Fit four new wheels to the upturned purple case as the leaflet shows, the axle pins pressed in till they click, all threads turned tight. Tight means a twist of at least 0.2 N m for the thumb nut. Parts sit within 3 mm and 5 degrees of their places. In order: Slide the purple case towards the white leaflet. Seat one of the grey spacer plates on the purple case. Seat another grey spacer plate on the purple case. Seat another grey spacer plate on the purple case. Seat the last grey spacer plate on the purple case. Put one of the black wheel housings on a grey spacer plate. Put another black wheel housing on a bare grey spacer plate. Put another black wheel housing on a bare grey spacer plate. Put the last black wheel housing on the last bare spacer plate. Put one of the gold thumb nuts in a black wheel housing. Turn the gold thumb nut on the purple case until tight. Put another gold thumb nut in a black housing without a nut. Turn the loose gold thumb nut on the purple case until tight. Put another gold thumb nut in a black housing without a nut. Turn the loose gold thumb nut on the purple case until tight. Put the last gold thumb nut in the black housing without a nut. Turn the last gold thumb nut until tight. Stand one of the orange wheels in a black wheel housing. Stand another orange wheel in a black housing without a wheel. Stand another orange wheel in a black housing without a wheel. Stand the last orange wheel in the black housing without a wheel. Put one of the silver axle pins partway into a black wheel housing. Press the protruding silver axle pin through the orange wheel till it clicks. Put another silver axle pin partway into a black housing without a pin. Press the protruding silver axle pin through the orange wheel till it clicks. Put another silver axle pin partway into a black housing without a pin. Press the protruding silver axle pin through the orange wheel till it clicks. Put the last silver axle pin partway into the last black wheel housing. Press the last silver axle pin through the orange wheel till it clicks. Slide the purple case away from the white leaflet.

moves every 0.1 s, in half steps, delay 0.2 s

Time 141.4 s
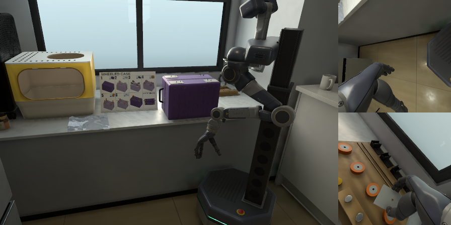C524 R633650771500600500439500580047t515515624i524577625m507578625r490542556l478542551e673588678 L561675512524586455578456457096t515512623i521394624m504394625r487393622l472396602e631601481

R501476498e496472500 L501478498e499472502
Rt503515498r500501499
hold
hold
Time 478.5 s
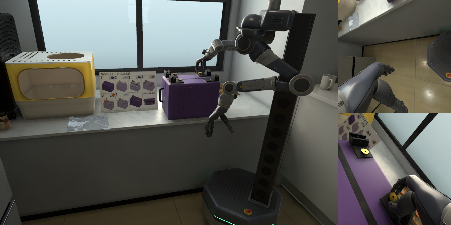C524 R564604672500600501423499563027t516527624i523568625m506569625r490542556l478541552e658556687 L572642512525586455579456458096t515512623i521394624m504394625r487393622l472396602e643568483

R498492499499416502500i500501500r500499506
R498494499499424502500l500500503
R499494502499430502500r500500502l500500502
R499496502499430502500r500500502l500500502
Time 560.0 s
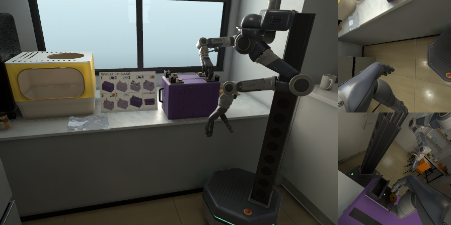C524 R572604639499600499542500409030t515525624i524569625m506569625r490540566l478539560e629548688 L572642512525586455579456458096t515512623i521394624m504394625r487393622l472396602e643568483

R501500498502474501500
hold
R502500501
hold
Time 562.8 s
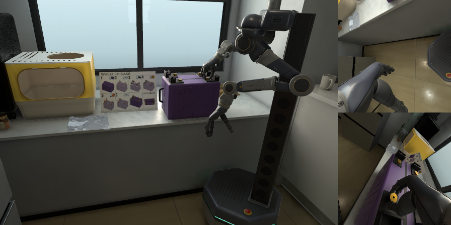C524 R572605638500600500401500514018t515531623i524563625m506564625r490542556l478542551e661562684 L572642512525586456579456458096t515512623i521394624m504394625r487393622l472396602e643568483

R501500498501570498500e425556473
R503500499501556498500
R503500499501538498500
R503500499501520498500t502515495i499492497m500492497
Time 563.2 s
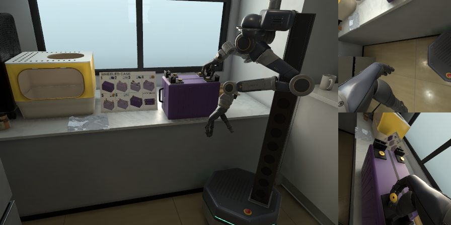C524 R572605638500600500418500557018t515530623i524563625m506564625r490542556l478542551e648574678 L572642512525586455579456458096t515512623i521394624m504394625r487393622l472396602e643568483

Rt501511497i499494498m500494498r499501500
hold
Rt501512497
Rt501509498i499495499m500495499
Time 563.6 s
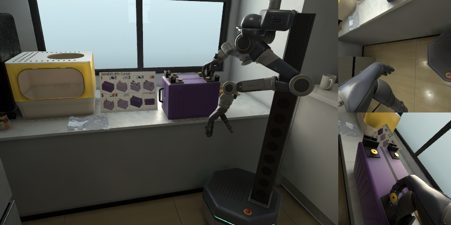C524 R572605638500600500421500562019t515530624i524564625m506564625r489543556l478542551e645577677 L572642512525586456579456458096t515512623i521394624m504394625r487393622l472396602e643568483

Rt500503499i500498499m500498499
R503498499501496498500t500499500i500501500m500501500
R503498499500490500500t500498500i500502500m500502500
R501496498500478500500t500497500i500502500m500503500
R501492498500454500500i500502500m500502500e544462527
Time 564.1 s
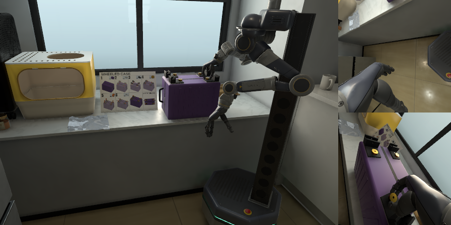C524 R572605638501600500418500557023t515528624i524566625m506566625r489543556l478542551e646576677 L572642512525586456579456458096t515512623i521394624m504394625r487393622l472396602e643568483

R501492498500430500500i500501500r500499501l500500501e567440536
R500492500498416499500t500499500r501498503l501499503e575426534
R500494500498408499500i499501500m500501500r500499503l500499503e564414533
R500496500499410502500r500499506l501497504
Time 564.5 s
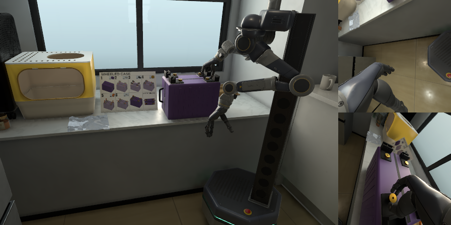C524 R572604638502600501401502516026t515526624i524567625m506568625r490542557l478541552e657564684 L572642512525586456579456458096t515512623i521394624m504394625r487393622l472396602e643568483

R502498501499416502500t500499501r500499505l501498503
R500498500497420501500r500500504l501499503
R500500500496422502500i500501500r500500502
R500502500498420503500r500500502l500500502
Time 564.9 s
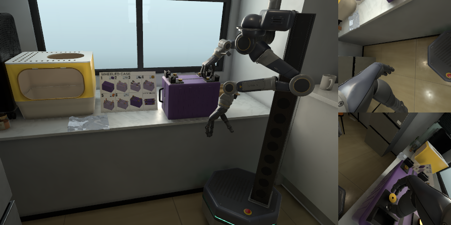C524 R572603639502600502412502453028t515525624i523568625m506569625r490541563l479539557e662547689 L572642512525586456579456458096t515512623i521394624m504394625r487393622l472396602e643568483

R502504501499416502500
R500504500500410500500l500500502
R500502500500406500500r500499501
R501500498500404500500e411502499
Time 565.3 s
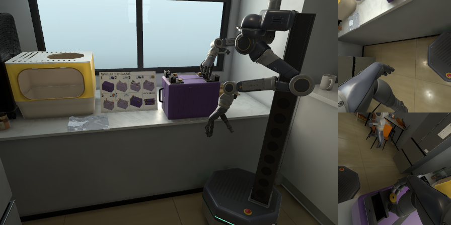C524 R572604639500600501456501410029t515525625i524569625m506569625r490541565l478539559e653549690 L572642512525586455579456458096t515512623i521394624m504394625r487393622l472396602e643568483

R499498497500404500500
R498498499500406500500e403484490
R501500498500410500500
R501500498501428498500
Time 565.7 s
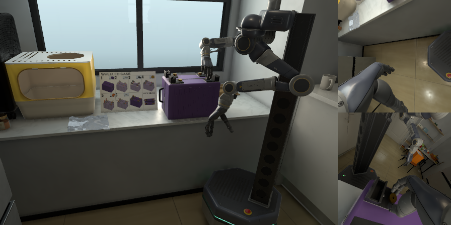C524 R572604639499600500526500403029t515525625i524569625m506569625r490540566l478539560e633548689 L572642512525586455579456458096t515512623i521394624m504394625r487393622l472396602e643568483

R501500498503450499500e449486487
R502498501502474501500
R503498499
hold
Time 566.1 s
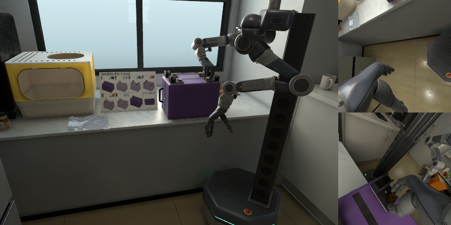C524 R572604639499600500562500421029t515525625i524569625m506569625r490540566l478539560e622546686 L572642512525586456579456458096t515512623i521394624m504394625r487393622l472396602e643568483

hold
R501502498500502500500t500505500i500497501m501496500
R501502498500506500500m501495500
R501502498500514500500i500495500m500495500
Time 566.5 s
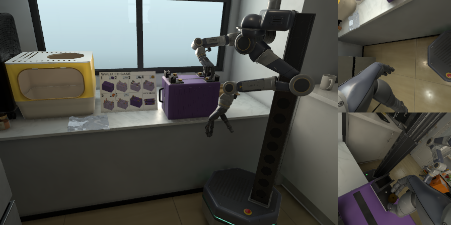C524 R572605639499600500561500421025t515527625i524568626m506567625r490540566l478539560e622546686 L572642512525586455579456458096t515512623i521394624m504394625r487393622l472396602e643568483

R503502499500526500500t501505498i500498499m500499499
R503502499500544500500t502514496i499495498m499495497r500501498l501501498e540508511
R503502499500560500500t503521493i499492497m499491496r500500497
R504500498500568500500t503521493i499491497m499490496r500500497l501501497
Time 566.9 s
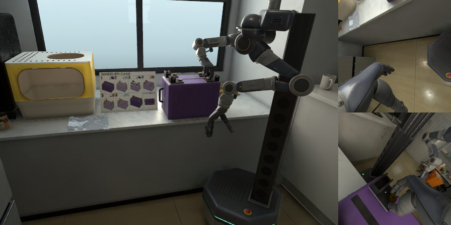C524 R572605639499600500544501410021t514529624i524565625m506565625r490540565l478539559e627547688 L572642512525586456579456458096t515512623i521394624m504394625r487393622l472396602e643568483

R504498498500572500500t503521493i499491497r500500497e574512510
R504498498499572502500r500500497l500500498
R502498497499572502500r500500497l500500498e572500505
R502500497500572500500r500500497l500500498
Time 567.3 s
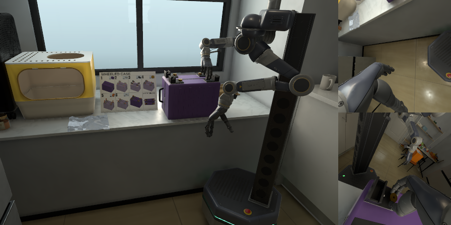C524 R572605639500600500493500400019t514531624i524564625m505565624r490540562l479540556e643550690 L572642512525586456579456458096t515512623i521394624m504394625r487393622l472396602e643568483

R502500497500572500500
R502498497500572500500t504521493r500501497l500501498
R502500497500572500500e548480499
R501500498500570500500
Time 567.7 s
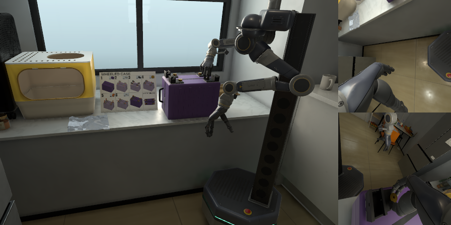C524 R572605639500600501442501418019t513531624i524564624m505565624r490540559l478540554e656549689 L572642512525586455579456458096t515512623i521394624m504394625r487393622l472396602e643568483

R501500498500568500500r500501499l500501498
R502500497500566500500
R502500497500564500500
R502500497500568500500m500490496r499501499
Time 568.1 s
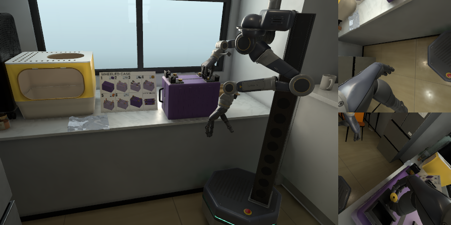C524 R572605639500600501410501457018t514531624i524564625m505565624r490542557l478542551e662547689 L572642512525586455579456458096t515512623i521394624m504394625r487393622l472396602e643568483

R501500498501572498500
R499500497501574498500
R499500497502574501500
R501500498502574501500
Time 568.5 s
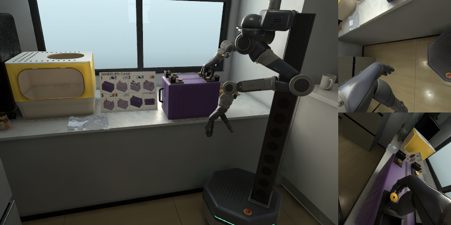C524 R572605638501600500400501508018t513531624i524564625m505565624r490542556l478542551e660560685 L572642512525586455579456458096t515512623i521394624m504394625r487393622l472396602e643568483

R501500498501570498500
R501500498501556498500
R501500498501538498500
R501500498501520498500
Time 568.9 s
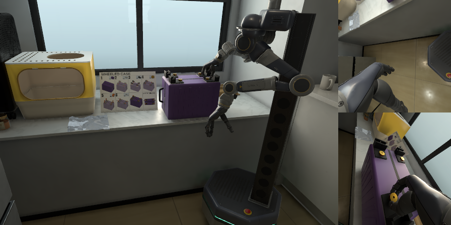C524 R572605638500600500416500554018t514531624i524564625m505565624r490542556l478542551e648574679 L572642512525586455579456458096t515512623i521394624m504394625r487393622l472396602e643568483

hold
Rt505520493i498490497r500501500
hold
Rt504516495i498493498m500492497
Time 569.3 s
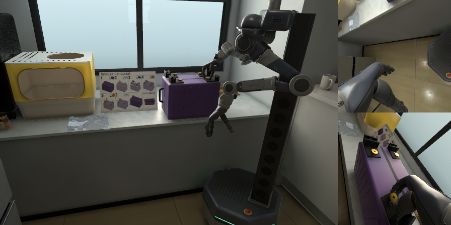C524 R572605638500600500421500561018t514531624i524564625m505565624r490543556l478542551e645576677 L572642512525586455579456458096t515512623i521394624m504394625r487393622l472396602e643568483

Rt501505498i500497499m500497499r500499500
R501498498500498500500t499499500i501501500m500501500
R501496498500490500500t499498500i501502500m500502500e507486511
R501496498500478500500t500498500i500503500m500503500
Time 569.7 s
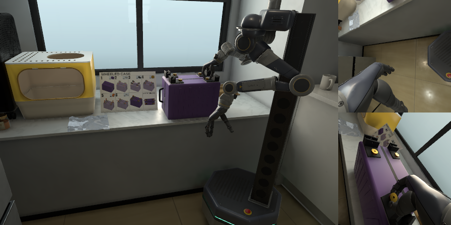C524 R572605638500600500421500561021t514530624i524565625m505566625r490542556l478542551e645576677 L572642512525586455579456458096t515512623i521394624m504394625r487393622l472396602e643568483

R500494500500454500500
R500492500500430500500i500499500
R502492501500414500500i500499500m500499500
R502494501500408500500
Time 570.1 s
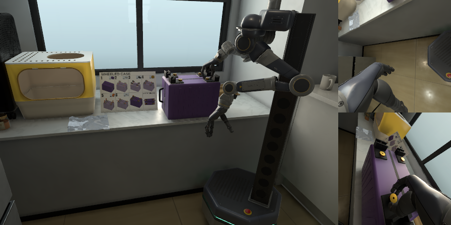C524 R572604638501600501405501532026t514527624i524567625m505569625r490542556l478542551e654568682 L572642512525586456579456458096t515512623i521394624m504394625r487393622l472396602e643568483

R502496501500410500500
R502498501497416501500
R499498502497420501500t500498500r500499502l500499501
R499500502499422502500i500501500m501501500r500497503l501497503
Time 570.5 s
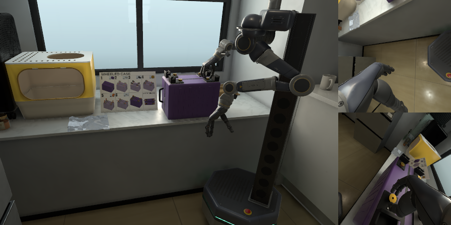C524 R572604638501600501408502460025t514527624i524566625m505567625r490542556l478542551e662550688 L572642512525586455579456458096t515512623i521394624m504394625r487393622l472396602e643568483

R500502500499420502500t501498500i500502500r500499506l501498505
R502504501499416502500i500502501
R503504499500410500500r500499503l500500502
R501502498498406499500r500500502l500500502
